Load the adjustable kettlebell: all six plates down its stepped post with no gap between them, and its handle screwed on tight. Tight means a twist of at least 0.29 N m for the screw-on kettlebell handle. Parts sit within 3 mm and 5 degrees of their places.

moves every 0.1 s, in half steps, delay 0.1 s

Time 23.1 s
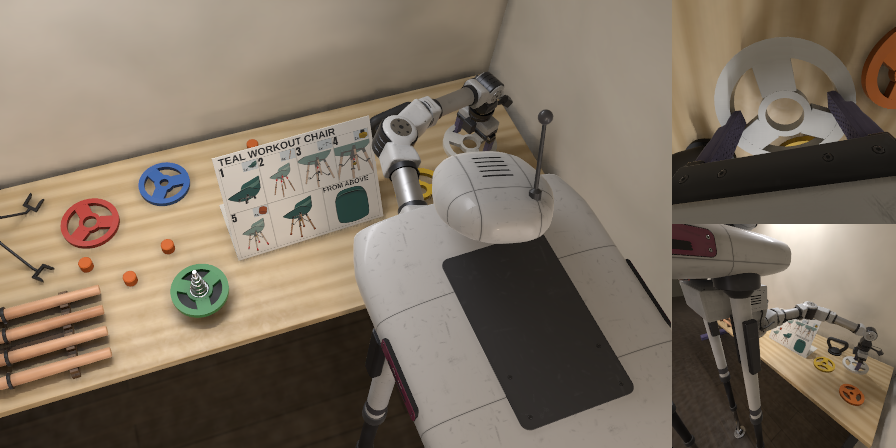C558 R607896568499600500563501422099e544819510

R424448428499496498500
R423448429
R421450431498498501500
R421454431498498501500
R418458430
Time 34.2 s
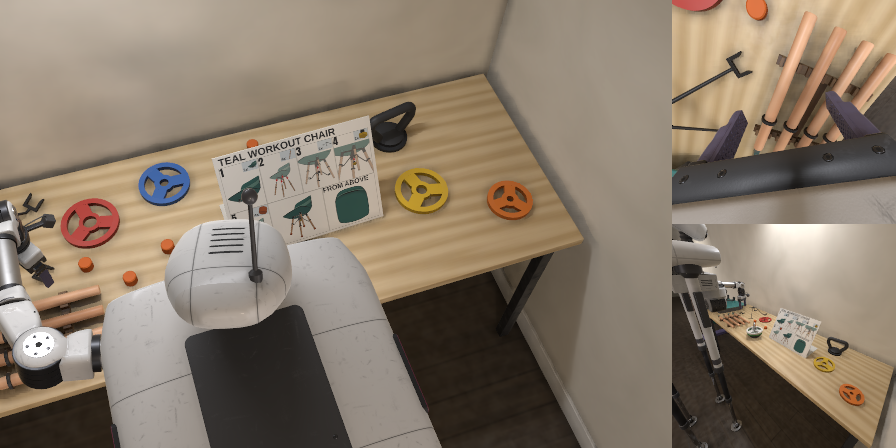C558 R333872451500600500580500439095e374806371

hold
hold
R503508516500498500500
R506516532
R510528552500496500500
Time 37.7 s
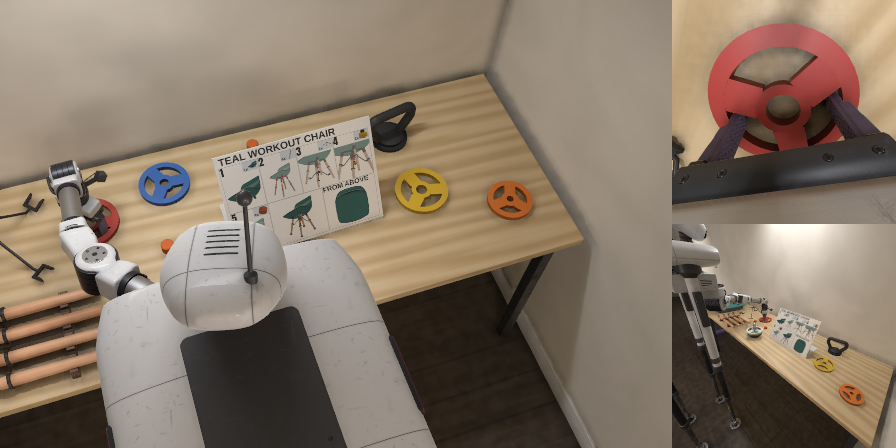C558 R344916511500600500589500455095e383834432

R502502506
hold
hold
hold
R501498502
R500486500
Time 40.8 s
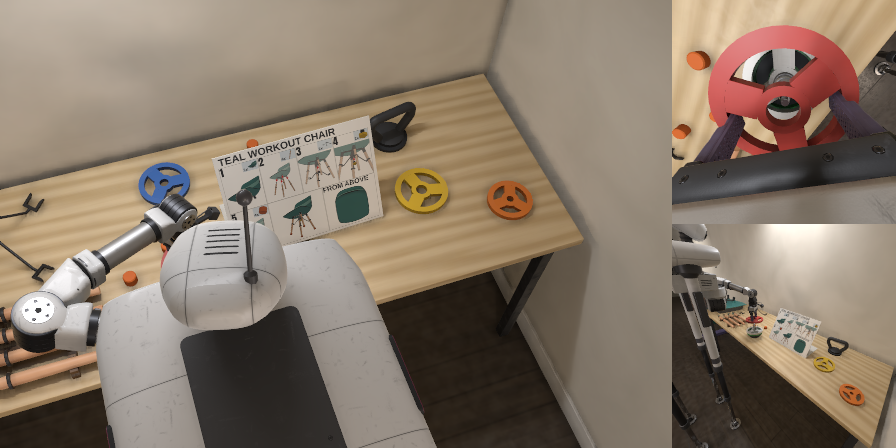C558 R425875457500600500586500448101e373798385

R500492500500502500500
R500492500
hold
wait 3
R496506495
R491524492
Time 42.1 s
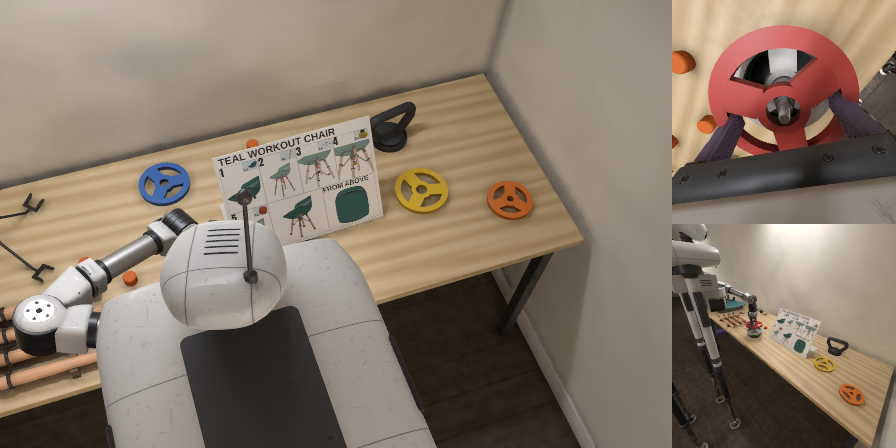C558 R424889456500600500585500448101e372805386

R502528499
R499520498
R499516498
hold
R500498500499500498500
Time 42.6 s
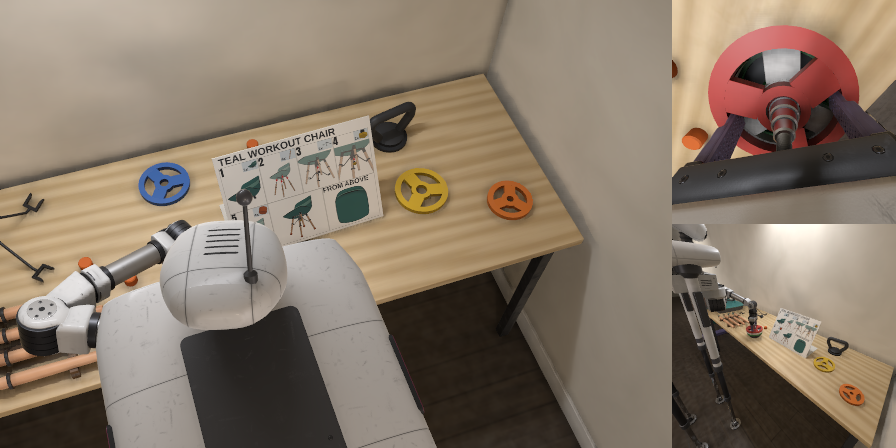C558 R424899456500600500585500448101e371811389

R500498500
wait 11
R500498500499500498490
R500498500499500498490
R500498500499500498490
hold
R500498500499500498491
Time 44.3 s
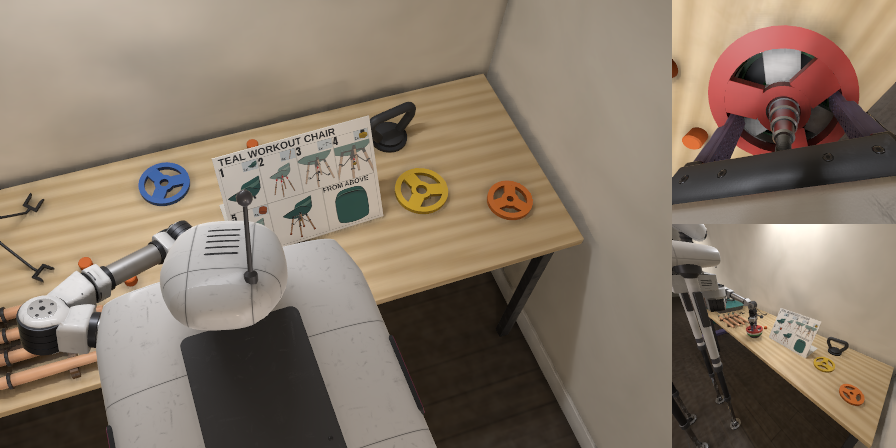C558 R424899456499600500585501448099e371811389

hold
R501490502
R500474500
R504452502500500497500
R518430508e504472499
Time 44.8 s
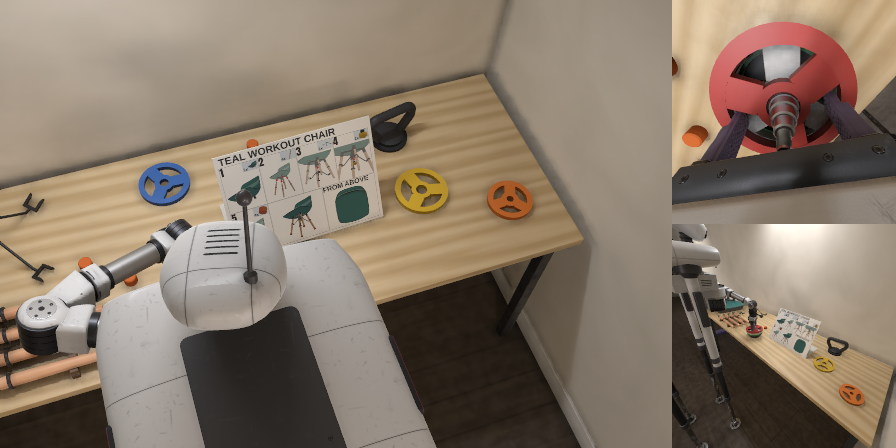C558 R424897455500600499585500448090e371809388

R540432521
R567456535500498500500
R586474544
R592482548500498500500
R592484548502496499500
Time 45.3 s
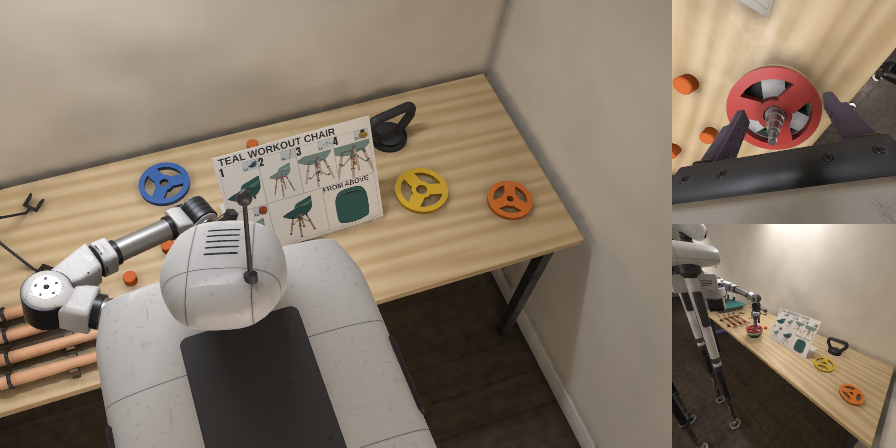C558 R437883462500600499586500449090e373803402

R592484548
R592484548
R592484548499498498500
R592484548
R592482548502498499500
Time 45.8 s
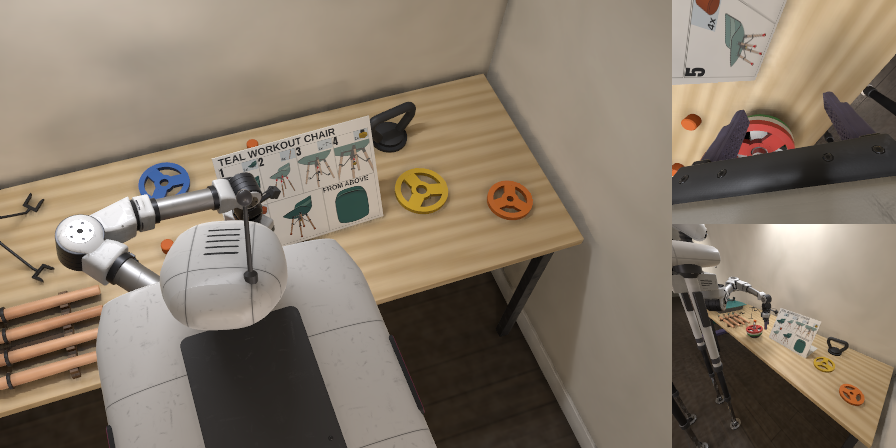C558 R462879475501600499587499451090e384802432

R592482548502498499500
R590484549500498500500
R587486546500498500500
R581486541
R566488533502498499500
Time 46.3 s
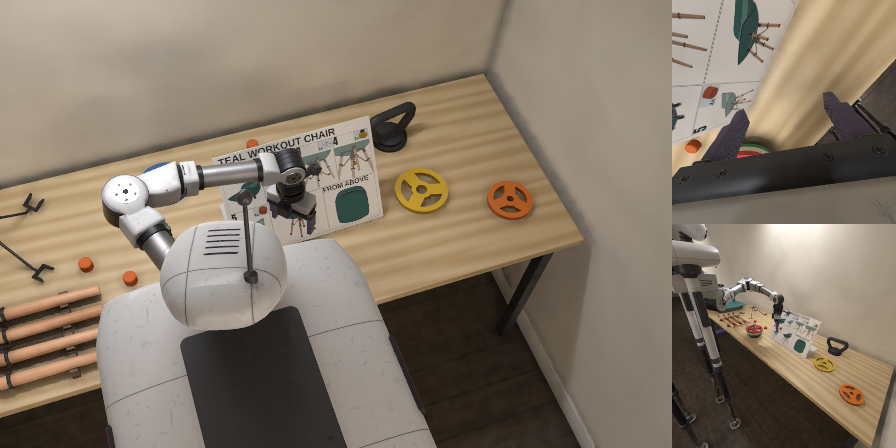C558 R486874488500600499588499453090e403801455

R545492524
R527494516
hold
hold
hold
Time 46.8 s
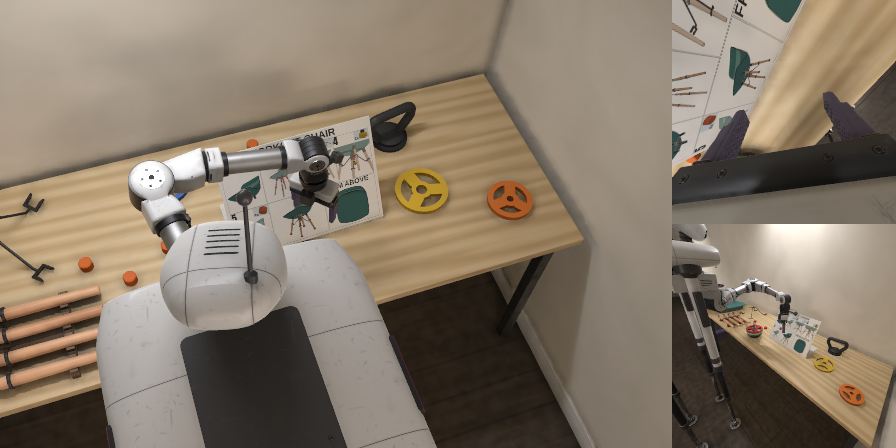C558 R497872494501600499588499453090e413801462

hold
B501499500
B503493500
B506483500
B509474500
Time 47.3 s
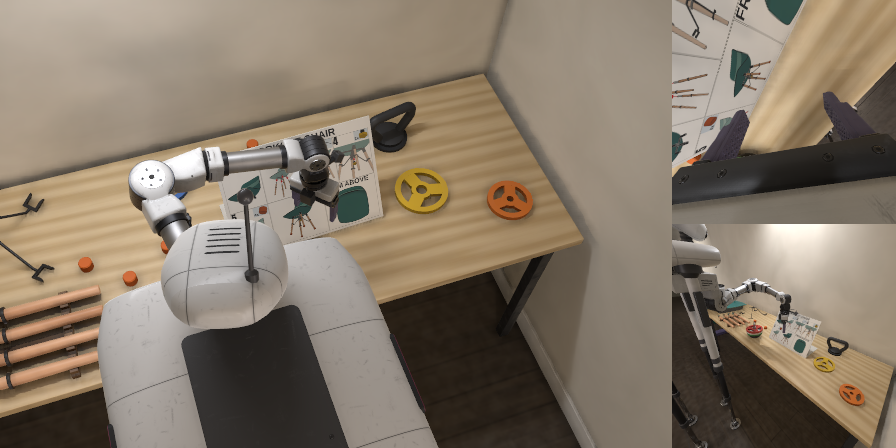C558 R498872495501600500588499453090e414801463

B512468500
B513465500
B513465500
B513467500
B511472500
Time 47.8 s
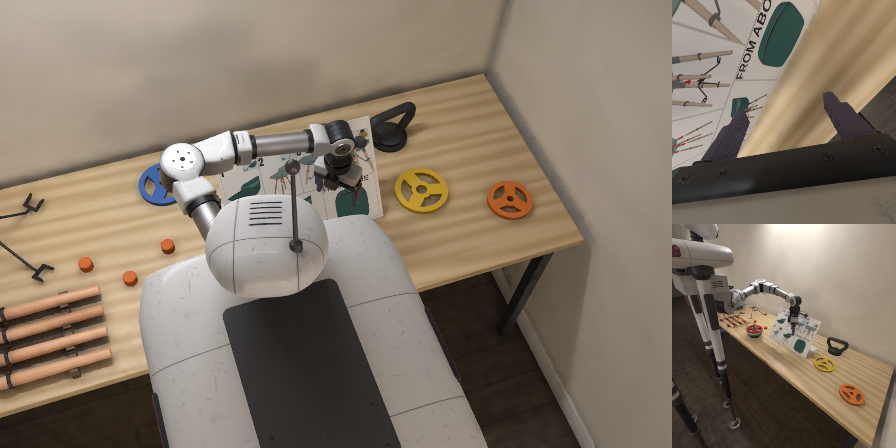C558 R513872508501600499588499453090e428801474

B508478500
B505487500
hold
hold
hold
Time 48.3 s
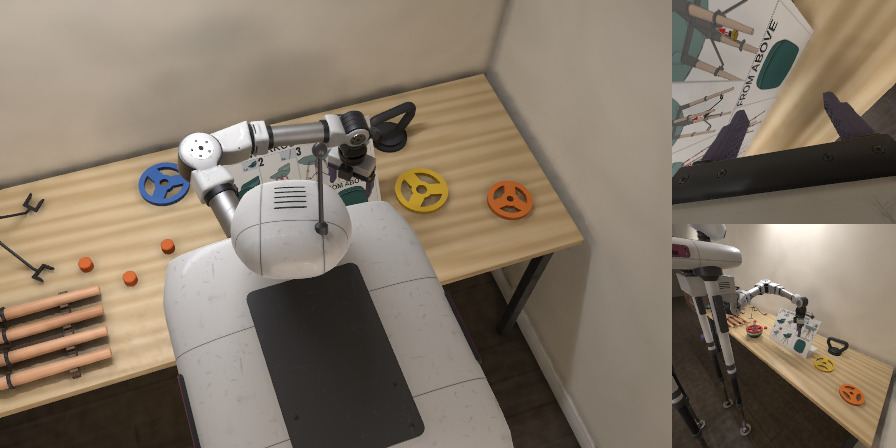C558 R520872513501600499588499453090e436801481

hold
hold
hold
R517508501
R539520503
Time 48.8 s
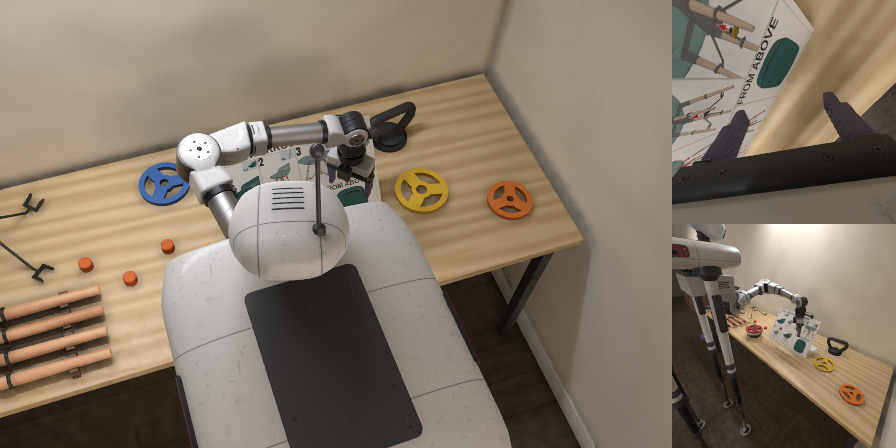C558 R520872513501600500589499453090e436801481

R565534507
R581542514500498500500
R591546522501498502500
R593548528
R592550536502498499500
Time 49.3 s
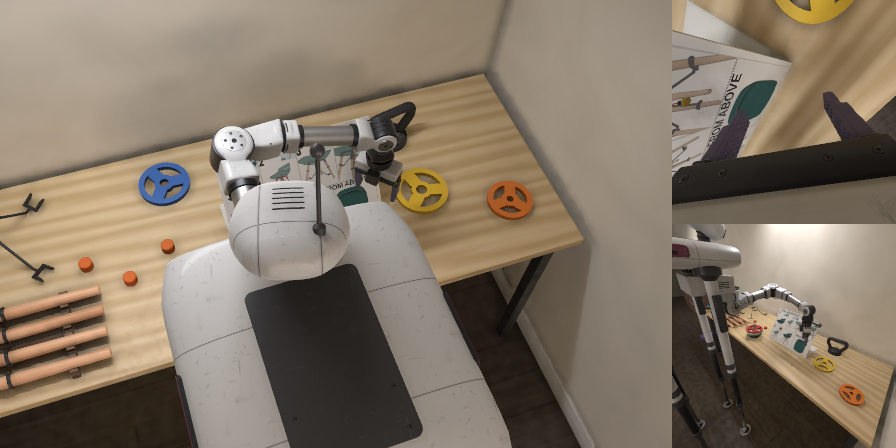C558 R540883517500600499589500454090e452806490

R589552545
R586552550503498500500
R580550555
R572546559502498499500
R561540558
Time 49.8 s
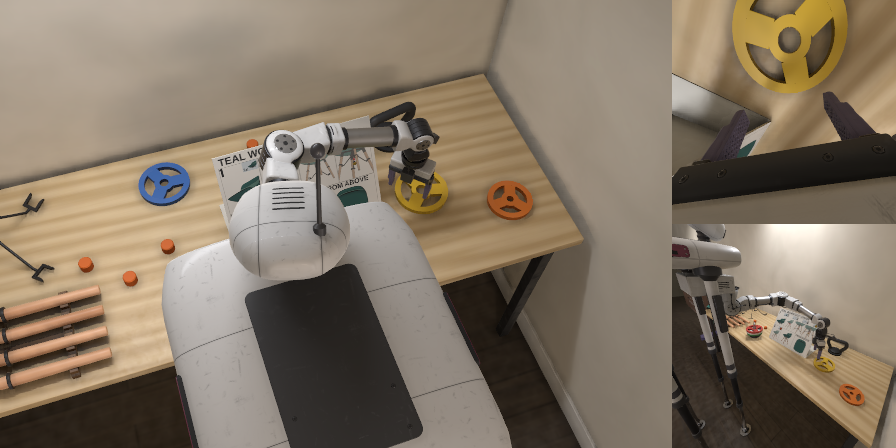C558 R563897530500600499590500456090e479817497

R545530546
R528518532
R513508518
hold
hold
